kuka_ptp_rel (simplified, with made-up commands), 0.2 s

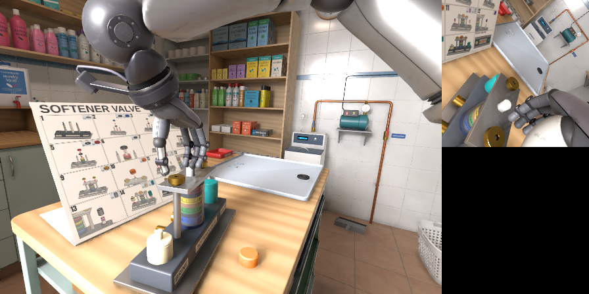R joints 140 7 45 92 -57 -96 146, 464 -66 172, 0 0 -100, -3 -100 0, 40, tips 13 13 104, 17 65 105, 4 66 105, -10 67 102. Torso joints 726. Base. Camera 229 191 271, 50 -84 -19, -86 -52 3

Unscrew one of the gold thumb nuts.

PTP_REL {A1 -0.65, A2 -0.40, A3 -0.65, A4 0.80, A5 -0.15, A6 1.44, A7 0.91}
GRIP(39.7)
